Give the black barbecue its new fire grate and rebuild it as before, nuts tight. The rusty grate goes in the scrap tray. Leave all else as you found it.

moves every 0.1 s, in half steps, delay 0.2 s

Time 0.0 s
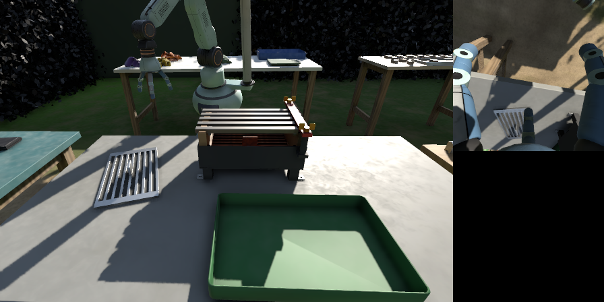C530 R415574518500600501594501465142t500418647i571541647m429541647e457466580

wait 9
Rt500501500i499500500m501500500
R506494497t500512500i490494500m510494500
R517488492
R532478485500498500500t500511499i491495499m509495499
R546466478t500507499i491495499m509495499
R563454468500498500500t500506500i490495500m510495500
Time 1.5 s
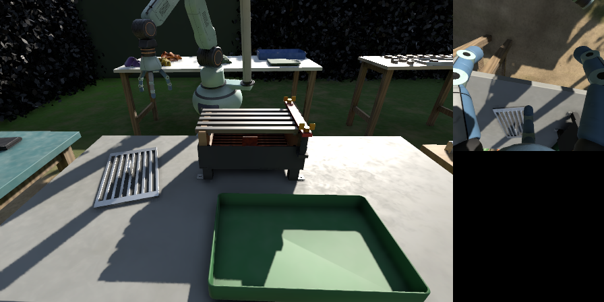C530 R417572517500600500594501465129t500428647i563536647m437536647e458465581

R576444461t500505500i490494500m510494500
R582438457498496498500t500506500i489494500m511494500
R586436458t500507500i490494500m510494500
R584444460500496498500t500508500i490494500m510494500
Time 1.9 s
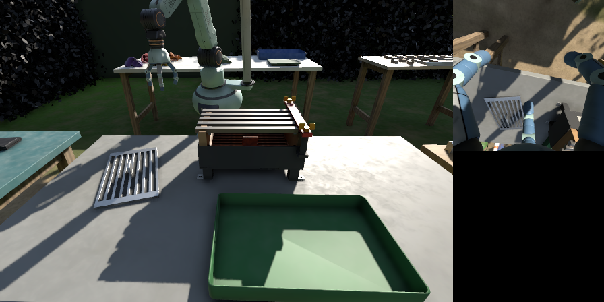C530 R428564512499600501594501466110t500435647i553531647m447531647e462463583

R578454461500496498500t500508500i496497500m504497500
R561474468t500508500i496497500m504497500
R546492476t500509500i497498500m503498500
R527508486500498498500t500509500
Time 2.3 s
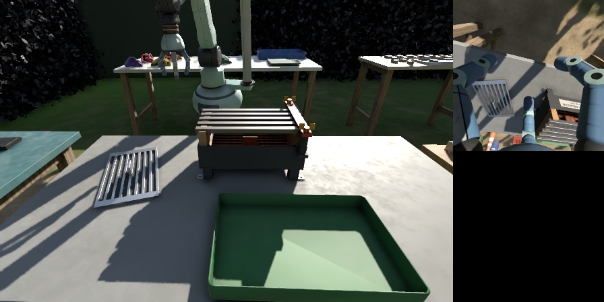C530 R448550501499600500595501469084t500445647i541524647m459524647e466463583

R513516493t500505500i490494499m510494499
Rt500503500i499500500m501500500
R500504500
hold
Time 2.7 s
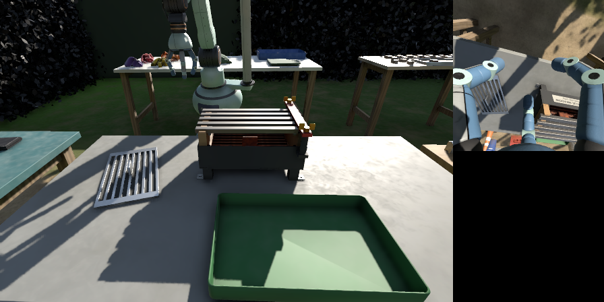C530 R455551498500600500595500470072t500455647i537521647m463521647e467464581

Ri502501500m498501500
hold
B503502502
B508506505
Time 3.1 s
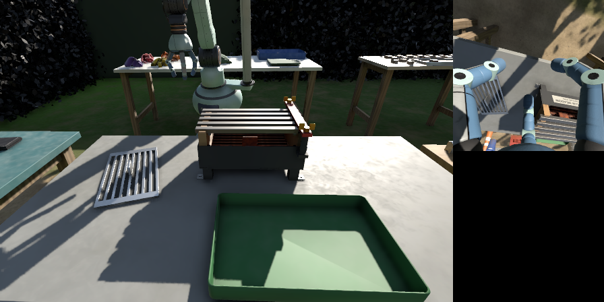C530 R455551498500600500595500470072t500456647i538522647m462522647e467464581

B513510509
B518515512
B523519516
B528522519
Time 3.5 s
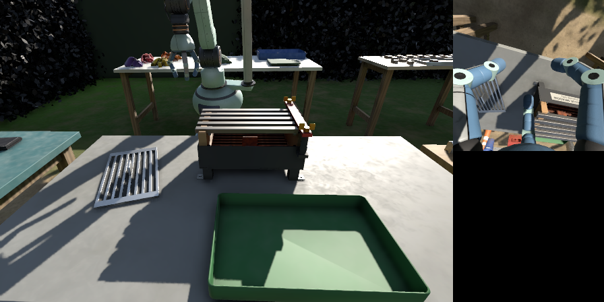C530 R459551493500600500596500472072t500456647i538522647m462522647e468464577

B532525522
B536529524
B539532527
B542534529
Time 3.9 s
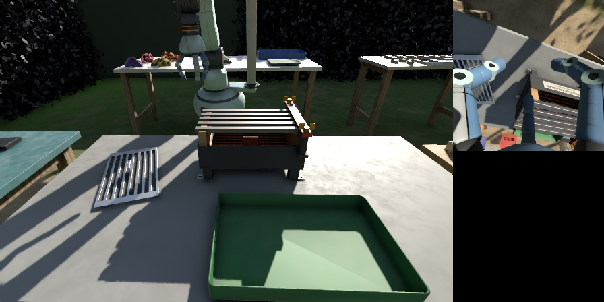C530 R471551476500600500598500478072t500456647i538522647m462522647e475464563

B544536530
B545537531
B547539533
B548539533
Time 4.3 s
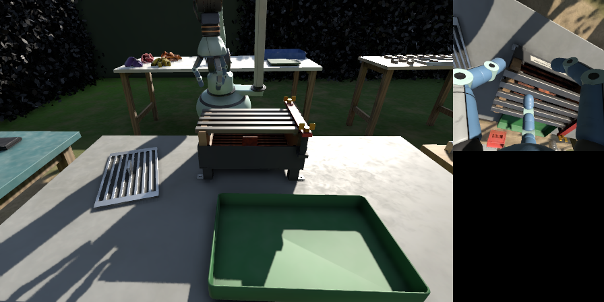C530 R488551457500600500599500486072t500456647i538522647m462522647e487464541

B547539533
B547539533
B545537531
B543535530
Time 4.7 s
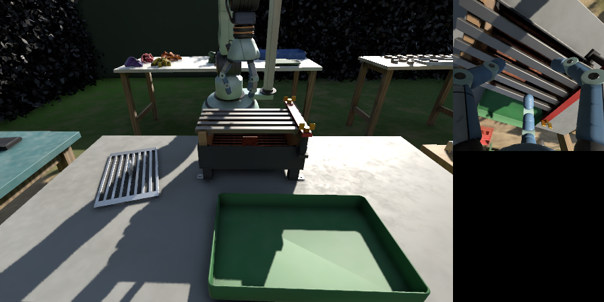C530 R516551431500600500600500497072t500456647i538522647m462522647e503464517

B541534529
B539532527
B536529524
B532526522
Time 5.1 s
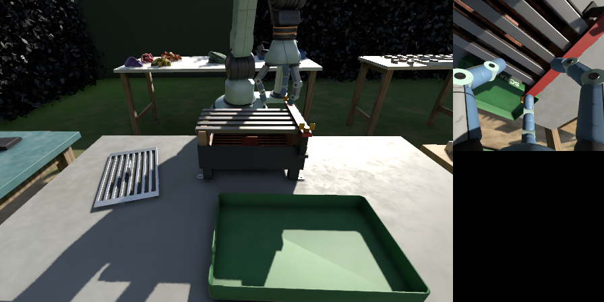C530 R541551413500600500600500506072t500456647i538522647m462522647e520464497

B527522519
B523518516
B519514512
B514510509
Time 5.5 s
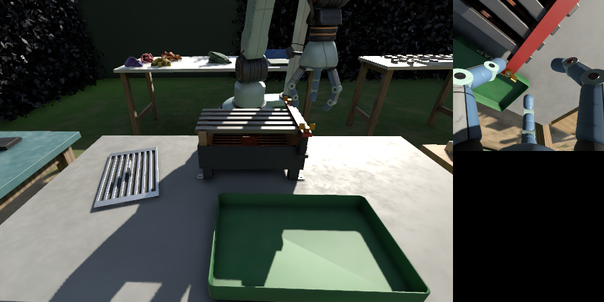C530 R557551402500600500599500512072t500456647i538522647m462522647e534464483

B508506506
hold
hold
hold
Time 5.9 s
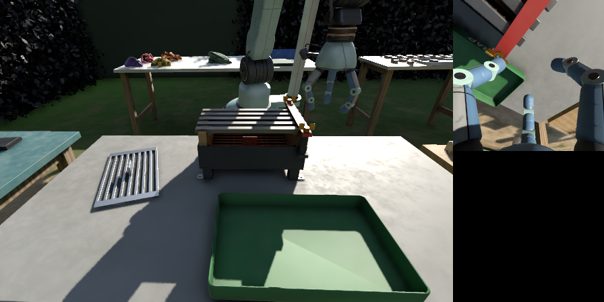C530 R566551397500600500599500515072t500456647i538522647m462522647e540464477

hold
hold
hold
hold
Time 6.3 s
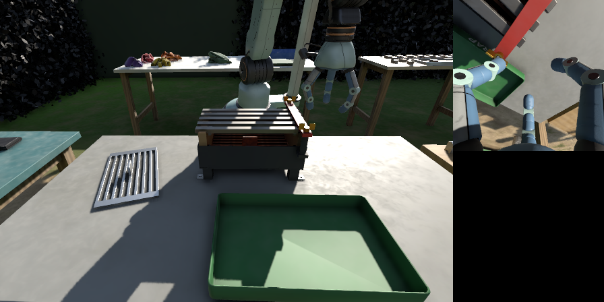C530 R566551398500600500599500515072t500456647i538522647m462522647e540464478

R496506500
R492516499500502498500
R490530499
R490540499
R490542499
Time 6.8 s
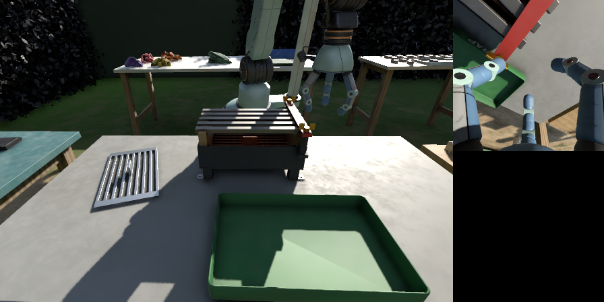C530 R565553398501600500599499514072t500456647i538522647m462522647e540464477

R490536499
R488522497
R485510493
R485504489
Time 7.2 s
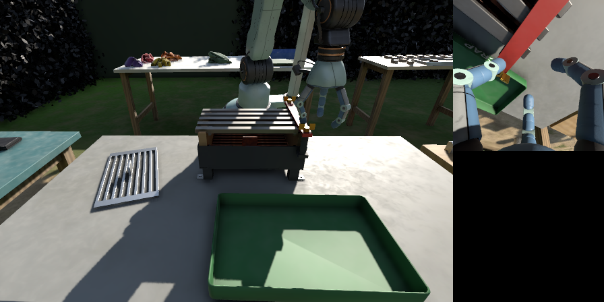C530 R562562397501600500599499514072t500456647i538522647m462522647e540465475

R488502483
R492500475
R497498468
R509498469
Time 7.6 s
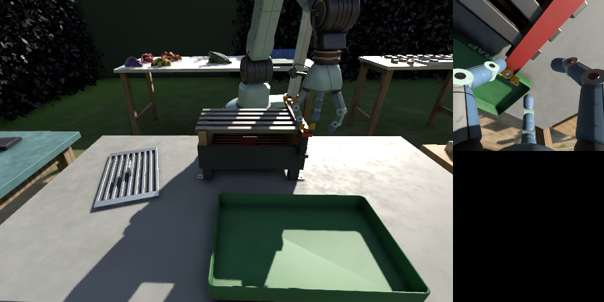C530 R559563394501600500599499514072t500457646i538522647m462522647e540466473

R523500474
R532500485
R534500497
R531500513t500503500
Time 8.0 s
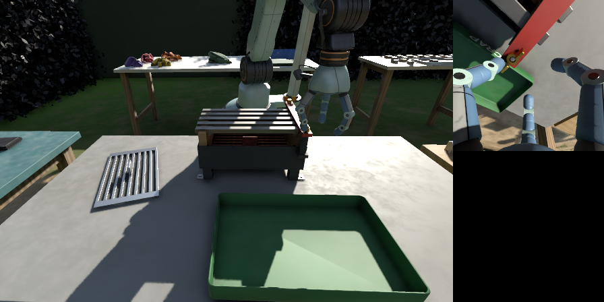C530 R562563389501600500599499514073t500454647i538522647m462522647e541469468

R524500524
R513500531t500505500
R501500536
R485500533t500505499
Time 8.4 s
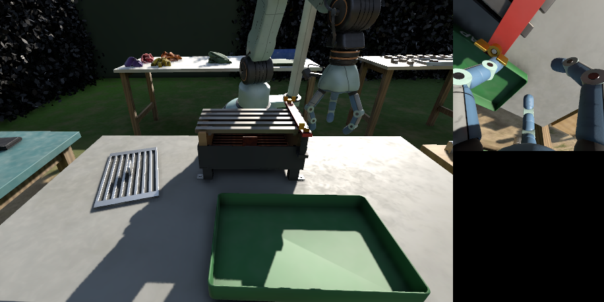C530 R567563390501600500599499514074t500453647i538522647m462522647e542468469

R473500526
R467500513t500499500
R464500499
R469500483t500495501
